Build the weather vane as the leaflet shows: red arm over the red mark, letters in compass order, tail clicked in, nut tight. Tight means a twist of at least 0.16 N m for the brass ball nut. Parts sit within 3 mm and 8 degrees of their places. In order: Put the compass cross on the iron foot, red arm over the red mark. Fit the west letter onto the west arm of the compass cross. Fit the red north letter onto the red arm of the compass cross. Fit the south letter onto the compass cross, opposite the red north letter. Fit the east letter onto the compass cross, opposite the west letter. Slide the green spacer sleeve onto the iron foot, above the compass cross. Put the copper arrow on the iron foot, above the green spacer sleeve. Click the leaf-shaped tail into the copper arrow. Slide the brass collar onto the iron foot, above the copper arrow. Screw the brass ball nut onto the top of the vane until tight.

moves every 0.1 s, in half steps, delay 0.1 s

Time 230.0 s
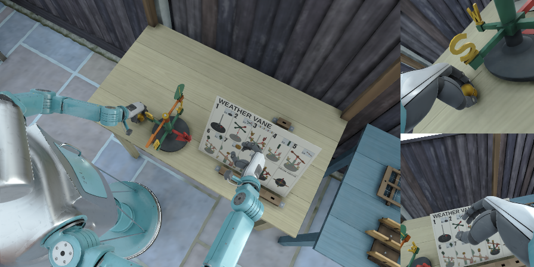C569 R532733323458564564584500555030t515524624i524569625m507569625e492693219 L431810387502600500442502419018t515471624i524438626m507438625e344762384

L502434500t501489497e510488518
L502412500t501488497i499507498m500505499e519484522
L502398498t501486496i499508498m500505498e527484523
L501394496e535484521
L501394494e545484519
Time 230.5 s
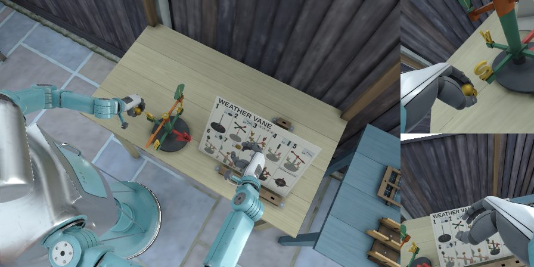C569 R532733323458564564584500555030t515524624i524569625m507569625e492693219 L431791387503600501442502419018t515471624i524438626m506439625e347759388

L503394493e553482517
L503406493e556484513
L506428490500498500500e549460537
L504448491500496500500e539410578
L502456498500494502500e531386587
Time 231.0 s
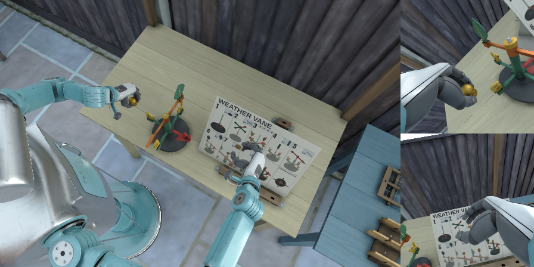C569 R532733323458564564584500555030t515524624i524569625m507569625e492693219 L432766385503600500442502419018t515471624i524438626m506439625e359753394

L500458498500494502500e529388569
L504452491498490502500e540378555
L506448490498482502500e550366542
L509444492500478502500e553366527
L513436485500476502500e562366505
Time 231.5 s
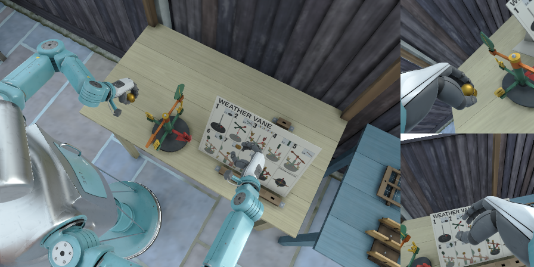C569 R532733323458564564584500555030t515524624i524569625m507569625e492693219 L433754383502600501449502414018t515471624i524438626m506439625e369722412

L525418474498472502500e571358487
L543420464498472502500e578366465
L566440455498476500500e581388448
L583474456496486499500t502486497i498509497m500506498e571418442
L590506462495494497500e563444441
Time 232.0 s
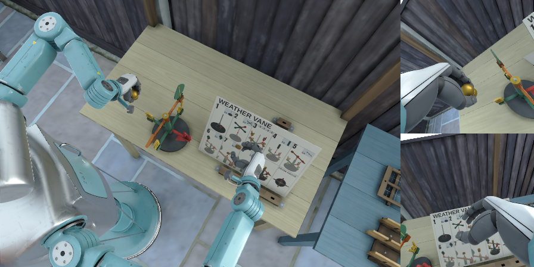C569 R532733323458564564584500555030t515524624i524569625m507569625e492693219 L442737376500600501471501404018t515471624i524438626m506439625e388689407

L588536473495502495500e552468448
L582558480494508491500e541498463
L561570489494512491500e527532484
L536570494494512493500e513554501
L516554499495508495500
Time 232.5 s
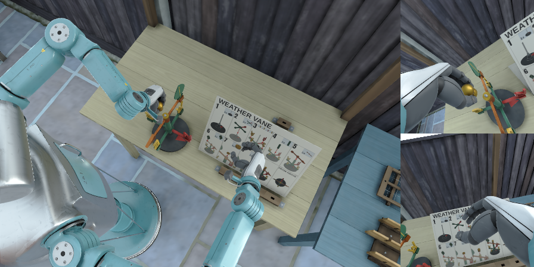C569 R532733323458564564584500555030t515524624i524569625m507569625e492693219 L463746369504600497470498405018t515471625i524438626m507439625e401683395

L506526501497504497500
L502506500
hold
hold
L498508500500500502500
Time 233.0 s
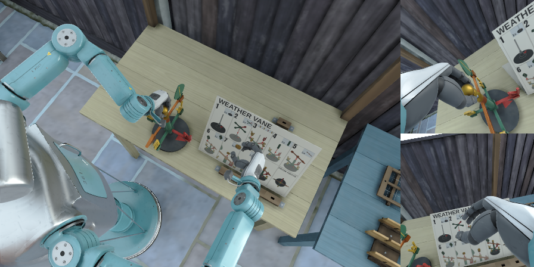C569 R532733323458564564584500555030t515524624i524569625m507569625e492693219 L466753369506600494466497406018t515471625i524438626m507439625e402689396

L498516500501500504500
L500520498
L502518498500500502500
L500514500500500502500
L500510500
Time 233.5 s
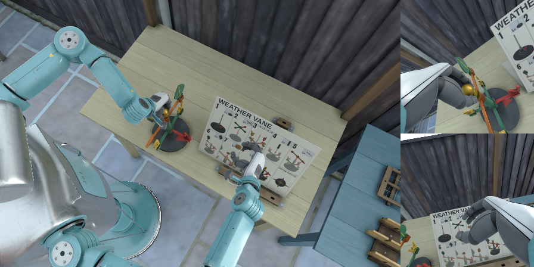C569 R532733323458564564584500555030t515524624i524569625m507569625e492693219 L465757369504600495466496406018t515471625i524438626m507439625e403692395

L500506498
hold
hold
L500504498498524500500
L500504500498552500500
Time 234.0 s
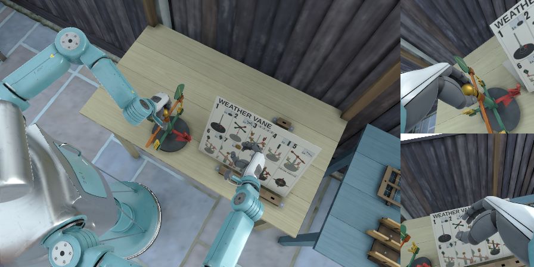C569 R532733323458564564584500555030t515524624i524569625m507569625e492693219 L465758369503600495465497406017t515471625i524438626m507439625e403692395

L502504500500582502500e452492543
L502504498500604502500
L502504498498614500500e431492550
L500504498498616500500
L499504496500604500500e454486526
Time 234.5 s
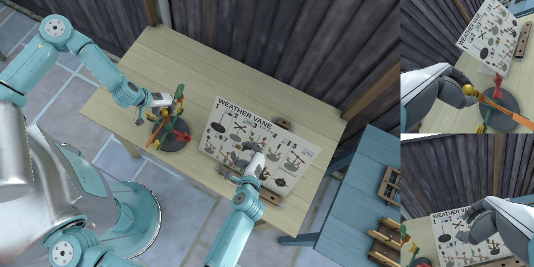C569 R532732323458564564584500555030t515524624i524569625m507569625e492693219 L466758369498600494408496462017t516471625i524438626m506440625e390690406

L499504496500588500500
L499504496498580500500
L500504498498578500500
L499504496498576500500
L499504496500576500500e514560497
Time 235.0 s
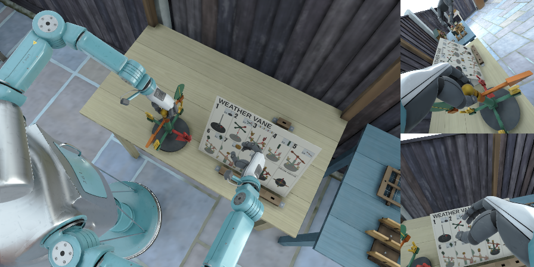C569 R532733323458564564584500555030t515524624i524569625m507569625e492693219 L466758369495600498407496537017t516471625i524438626m506439625e383690410

L499504496500584502500
L498504498500594502500t500485495m500504498
L498504498500602502500
L497504497500610502500
L497504497498616502500
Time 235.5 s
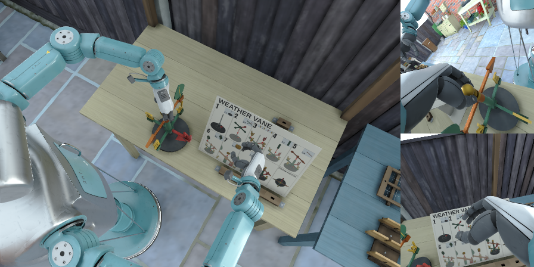C569 R532733323458564564584500554030t515524624i524569625m507569625e492693219 L466758369494600503463495593017t515471624i524438626m507439624e392703405

L498504498498618502500
L498504498500618500500
L496504499502618500500
L496502499502594502500
L498498500502548502500
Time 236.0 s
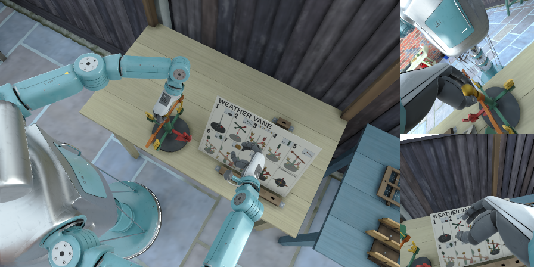C569 R532733323458564564584500555030t515524624i524569625m507569625e492692219 L466758368499600506561496579017t515471624i524439625m507439624e414705380

L500496500
L498492500500502500500
hold
L500492500
hold
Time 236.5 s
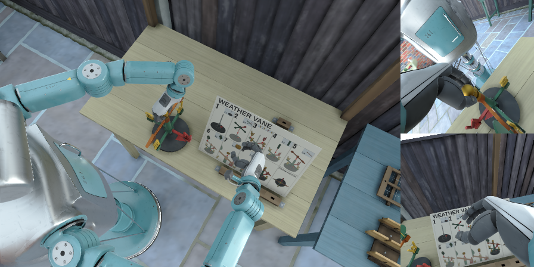C569 R532733323458564564584500555030t515524624i524569625m507569625e492693219 L466758368499600506570496571018t514471624i524438626m507439624e417704374

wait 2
Lt502489497i499506498m500503499
Lt501496499i500502499m500501499
Lt500501500i500499500m500499500
L498496500t500501500i500499500m500499500
Lt500502500i500498500m500498500
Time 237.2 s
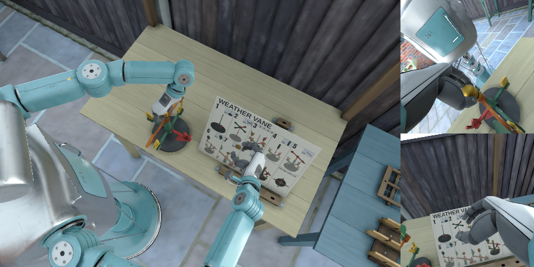C569 R532733323458564564584500555030t515524624i524569625m507569625e492692219 L466757368499600506570496571021t514473624i524437626m507438625e418704373

Lt500502500i500497500m500498500
Lt501505500i500493500m500493500
Lt501506500i500492500m500492500
Lt501504500m500493500
Lt500501500
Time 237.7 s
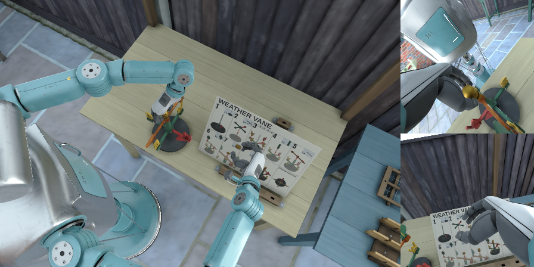C569 R532733323458564564584500555030t515524624i524569625m507569625e492693219 L465757368499600506570496571034t515479624i524429626m507430625e417703374

hold
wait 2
L500498500503490497500e493492524
L500496500505472497500
L500496500507438494500
L502496500507406494500e439496595
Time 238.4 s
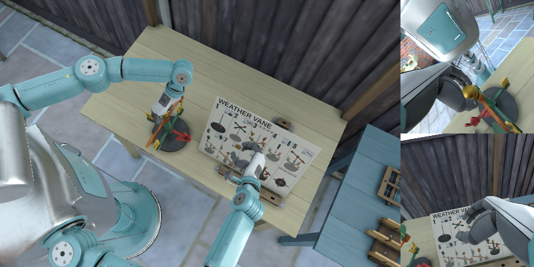C569 R532733323458564564584500555030t515524624i524569625m507569625e492693219 L466757368500600509564493577036t515479624i524428626m507428625e415702378

L500496502507388496500
L500494502508386498500
L502494500506386501500e431480568
L504494499506386501500
L502496502507388503500
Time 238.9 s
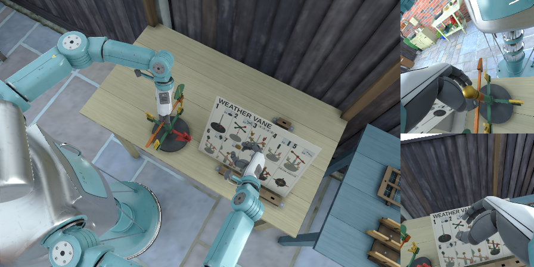C569 R532733323458564564584500555030t515524624i524569625m507569625e492693219 L466756369491599514476484596036t515479624i524428626m507428625e398700400

L502496502505390503500e461456527
L502496502503392505500
L502496502503392505500e490442500
L500496502501392504500
L500498502498394502500e505448485
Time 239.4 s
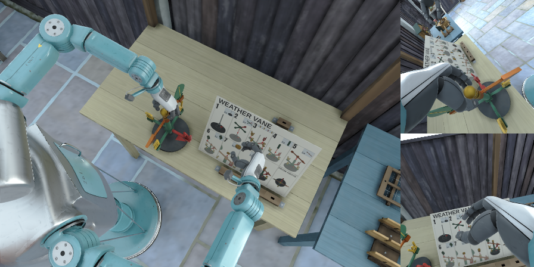C569 R532733323458564564584500555030t515524624i524569625m507569625e492693219 L466755369478597503408478532036t515479624i524428626m507428625e390688405

L499500504498394500500
L499500504500390500500
L498500502500386500500
L498500502500384500500e537480461
L497498503502386498500
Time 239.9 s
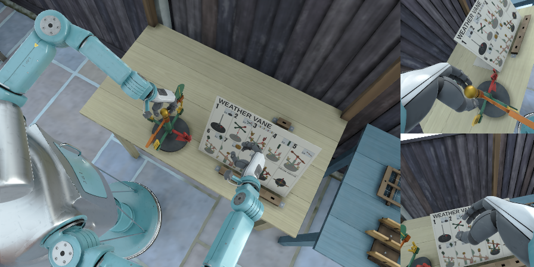C569 R532733323458564564584500555030t515524624i524569625m507569625e492693219 L465755369484597482423477441036t515479624i524428626m507428625e394679400

L496498501502386500500
L496500499500386500500e543500454
L496502499500386500500
L498500498502386500500
L497500497500388500500
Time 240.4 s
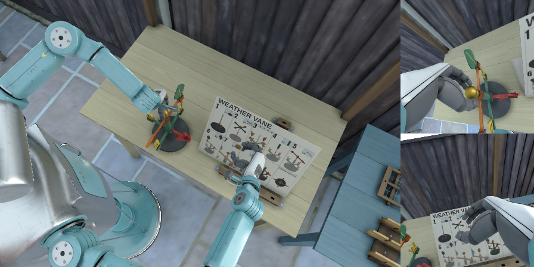C569 R532733323458564564584500555030t515524624i524569625m507569625e492693219 L465754369508597478511478403036t515479624i524428626m507428625e405677389

L497500497500416500500
L498500498500460500500
hold
hold
hold
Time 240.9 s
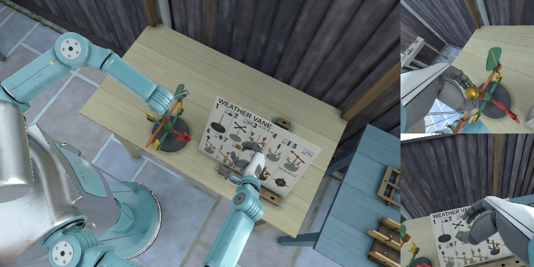C569 R532733323458564564584500555030t515524624i524569625m507569625e492693219 L465754369518597486563478426036t515479624i524428626m507428625e410681384

hold
Lt500498500i500502500
Lt500494500i500506500m500504501
hold
Lt500495500i500506500m500505500
Lt500501500i500506500m500506500
Lt500501500i500502500m500506500
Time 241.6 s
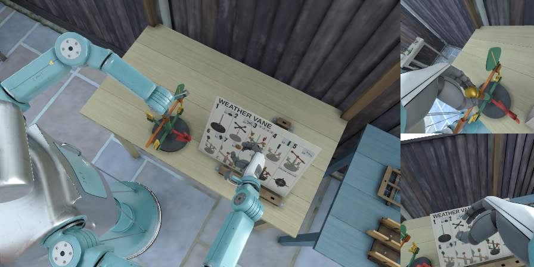C569 R532733323458564564584500555030t515524624i524569625m507569625e492693219 L465754369518597486563478425027t515475625i524433626m507432626e410681384

Lm500506500
Lt501495499i499504499m500501499
Lt501489498i499506498m499503498
Lt501487497i499508498m499504497
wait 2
L500500500
L500500500500514500500e498488498
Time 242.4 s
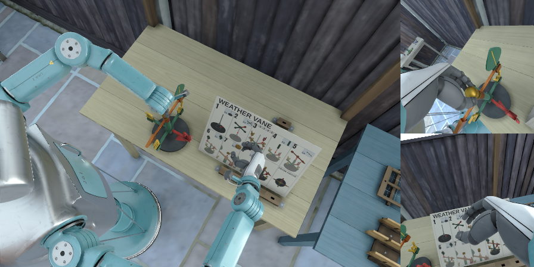C569 R532733323458564564584500555030t515524624i524569625m507569625e492693219 L465754369518597486563478425023t515474624i524435626m506436625e410681384

L502500502500536500500
L503500503500566500500m500505499
L505500503500594500500i499508498
L505500503500612500500e465484538
L506500501500616500500t501488497m500505498
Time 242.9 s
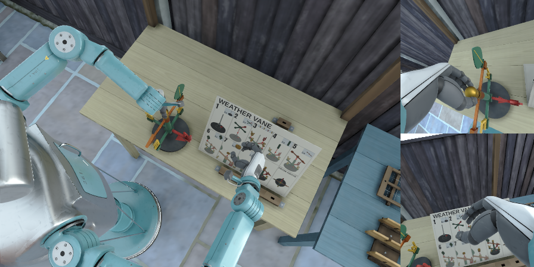C569 R532733323458564564584500555030t515524624i524569625m507569625e492693219 L465754369508597478515477404023t515474624i524436626m506436625e406679387

L506500499500616500500t501487497i498509498m500506498
L506500499500616500500t501485496i498509497e456502544
L505500497500616500500
L505500495500616500500e463514537
L503500495500614500500m500506497
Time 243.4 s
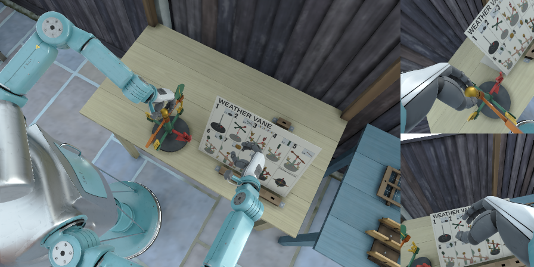C569 R532733323458564564584500555030t515524624i524569625m507569625e492693219 L466754369485597482424477439022t515473624i524436626m506436625e396678398

L503500493500610500500
L501500494500606500500
L501500494500606500500
L501500494500608500500
L499500494500610500500
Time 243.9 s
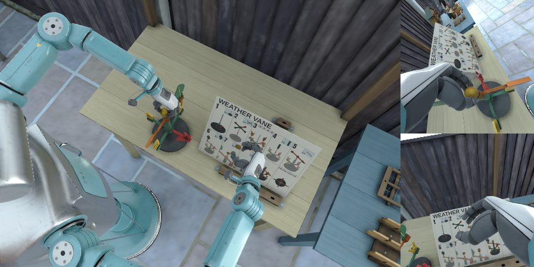C569 R532733323458564564584500555030t515524624i524569625m507569625e492693219 L466755369477597502407477530022t514473624i524436626m506436625e391687405

L497500495500614500500
L497500495500618500500
L495500495500618500500
L493500495500618500500
L493500497500618500500e554508445
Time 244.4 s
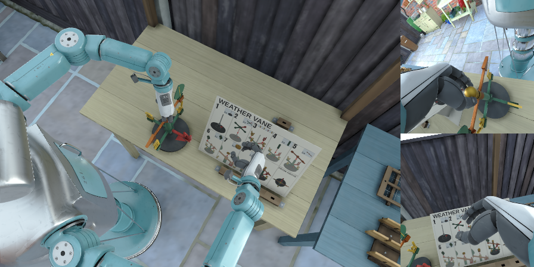C569 R532733323458564564584500554030t515524624i524569625m507569625e492693219 L466755368490597521478477595022t514473624i524436626m506436625e399698399

L493500497500616500500
L494500499502616500500e546486445
L494500501502618500500
L495500503502618500500
L495500503502616502500e518486470
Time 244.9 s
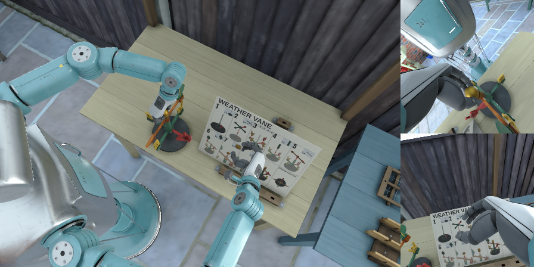C569 R532733323458564564584500555030t515524624i524569625m507569625e492693219 L465755368514597518571478566023t515474624i524436625m506437625e411698386

L495500505502616502500
L497500507502618500500t499485496m500505498
L497500507502604500500
L499498504504562499500
hold
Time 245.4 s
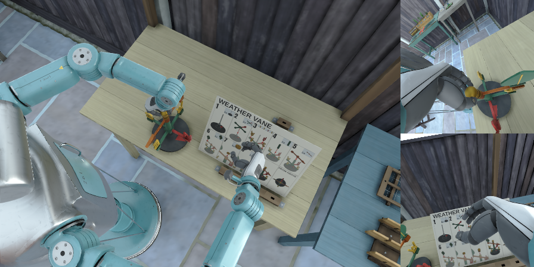C569 R532733323458564564584500555030t515524624i524569625m507569625e492693219 L465755368523597499595477479023t515474624i524436625m506437625e413696383

L500500500502504500500
hold
Lt499487497m500505499
Lt500494499i499504499m500502499
Lt500501500i500499500m500500499
Lm500499500
Lt500501500i500498500m500498500
L500498502t500502500i500498500m500497500
